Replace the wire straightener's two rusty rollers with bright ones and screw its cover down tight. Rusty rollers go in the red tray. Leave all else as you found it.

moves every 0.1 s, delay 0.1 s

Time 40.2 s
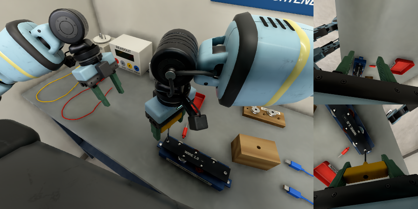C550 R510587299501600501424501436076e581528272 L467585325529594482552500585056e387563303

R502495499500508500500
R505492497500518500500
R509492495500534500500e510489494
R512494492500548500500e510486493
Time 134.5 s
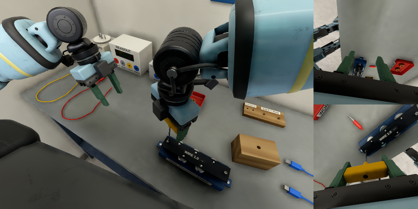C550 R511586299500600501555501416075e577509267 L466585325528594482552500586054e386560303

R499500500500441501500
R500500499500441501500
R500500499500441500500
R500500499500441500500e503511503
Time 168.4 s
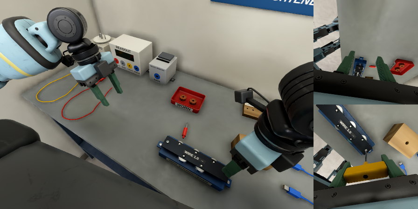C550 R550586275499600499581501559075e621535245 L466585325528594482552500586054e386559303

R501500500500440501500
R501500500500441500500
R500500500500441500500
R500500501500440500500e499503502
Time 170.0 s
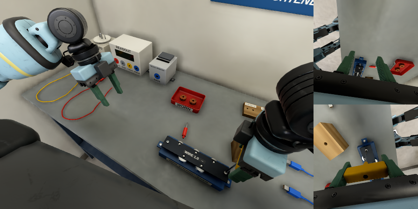C550 R550587275501600501445501416075e620544247 L466585325528594482552500586054e386560303

R500505500
R500506500
R500504500500500500500
hold
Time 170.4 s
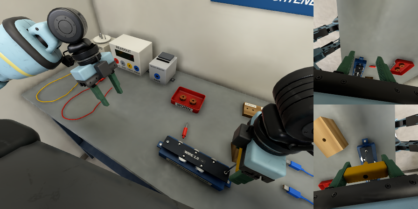C550 R550588275501600501449501414075e620545247 L466585325528594482552500586054e386559303

hold
R500502500500525500500
R500502500500549500500
R500502500500558500500e501497500
R500502500500560500500
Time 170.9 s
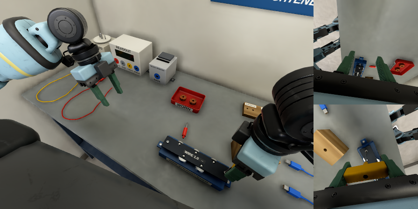C550 R550589275501600501423501437075e620545247 L466585325528594482552500586054e386559303

R500502500500561500500
R500502500501561500500
R500502500501560500500e502497498
R500502500500560500500
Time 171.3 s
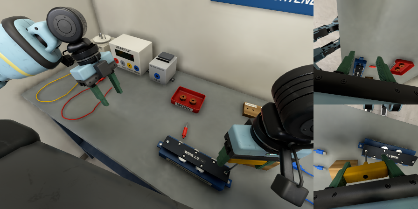C550 R550588275502600499400502509075e620544247 L466585325528594482552500586054e386559303

R500502500500560500500
R500502500501560500500e502497498
R500502500501560500500
R500502500500560500500
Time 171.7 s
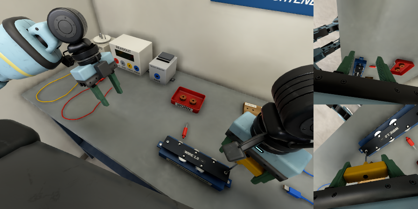C550 R550588275501600499444502583075e620542247 L466585325528594482552500586054e386560303

R500503500500560500500e501496498
R500503500500560500500
R500503500500560500500
R500503500500560500500
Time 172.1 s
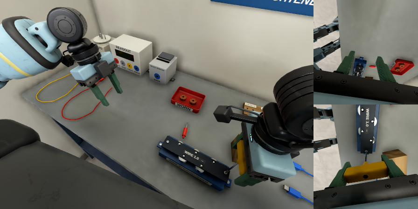C550 R550588275499600499540502592075e621541246 L466585325528594482552500586054e386559303

R500503500500561500500e501495498
R499503500500560500500
R499503500500559499500
R500503500500558500500
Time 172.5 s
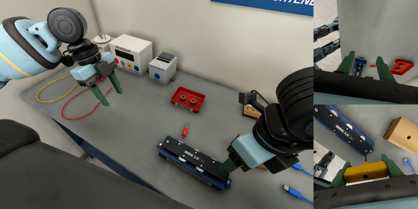C550 R550588275498600500596502527075e622539245 L466585325528594482552500586054e386560303

R500503500500557500500e500495499
R500503501500558500500
R500503501499558500500
R500503501499558500500
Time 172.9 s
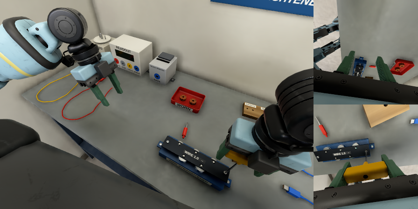C550 R550589275499600501584501445075e621537245 L466585325528594483552500586054e386560303

R500503500500557500500e500496500
R500503500500557500500
R500500500500543500500
R500495500500520500500
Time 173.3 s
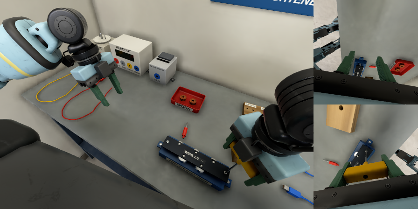C550 R550589275500600501525501403075e621535245 L466585325528594482552500586054e386560303

R500493500500491500500
R500495500500463500500e500497499
R500499500500448500500
R500500500500444500500
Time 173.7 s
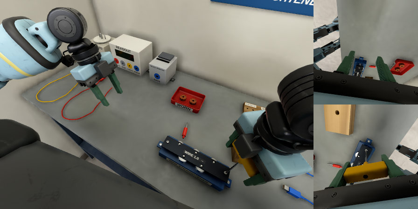C550 R550587275500600501513501401075e621534245 L466585325528594482552500586054e386559303

R499500500500443500500
R499499500500444500500
R500500499500444500500e501504500
R500500499500444500500
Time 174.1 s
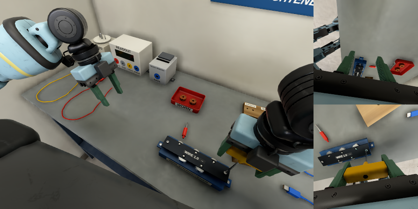C550 R550587275499600501582501443075e621537245 L466585325528594482552500586054e386560303

R500500500500443500500
R500500500500442500500e501504500
R501500500500441500500
R501500500500441500500
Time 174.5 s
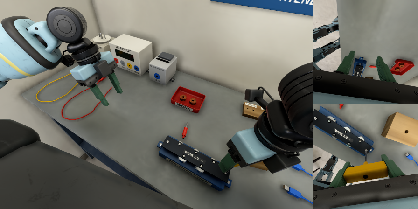C550 R550587275499600500594501535075e621539245 L466585325528594482552500586054e386559303

R500500500499441500500
R500500500500440500500e500504501
R500500500500441501500
R501500500500441500500
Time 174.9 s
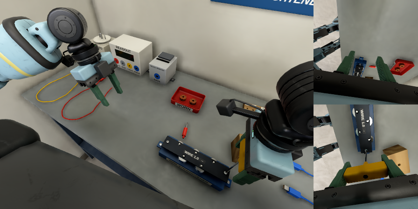C550 R550587275500600499532501595075e621541246 L466585325528594482552500586054e386559303

R501500500500440500500e499501501
R500500500500440500500
R500499500500441500500
R500500501500440500500
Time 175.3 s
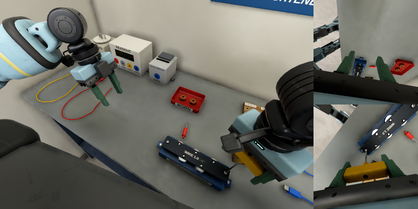C550 R550587275500600499456501590075e620543246 L466585325528594482552500586054e386559303

R500500501500441500500
R500500500500441500500e499502501
R499500500500441500500
R499500500500441500500
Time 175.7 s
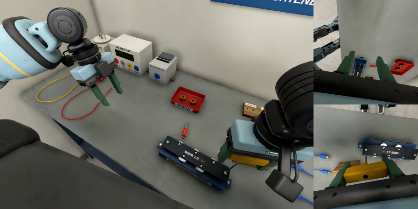C550 R550587275501600500401501511075e620545247 L466585325528594482552500586054e386559303

R499500500500440500500e500502500
R500500500500441500500
R500501500500448500500
R500502500500470500500
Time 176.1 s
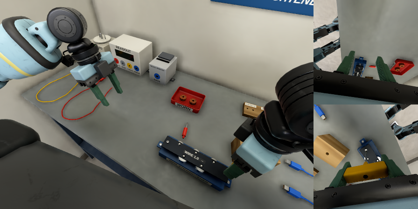C550 R550587275501600501422501438075e620546247 L466585325528594482552500586054e386559303

R500503501
R500505500
R500506500500500500500
hold
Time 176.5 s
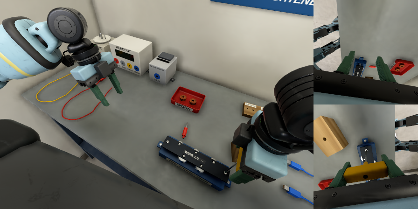C550 R550588275501600501450501414075e620548247 L466585325528594482552500586054e386559303

hold
R500501500
R500497499500504500500
R501497499500522500500
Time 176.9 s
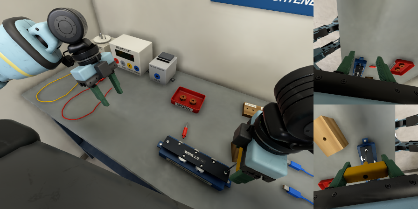C550 R550588275501600501450501413075e620548247 L466585325528594482552500586054e386560303

R501499500500539500500e501495499
R500502500500530500500
R500503500
R500504500
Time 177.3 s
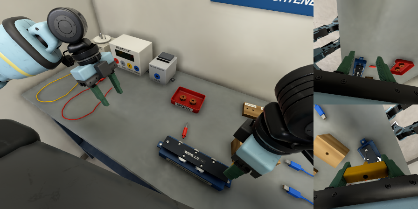C550 R550588275501600501421502439075e620546247 L466585325528594482552500586054e386559303

R500504500
hold
hold
R500502500500524500500e503486498
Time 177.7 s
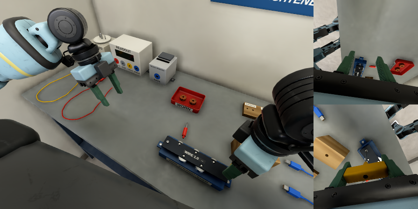C550 R550589275501600501420502440075e620547247 L466585325528594482552500586054e386560303

R500502500500547500500
R500502500500556500500e501492499
R500502500500557500500
R500502500500557501500
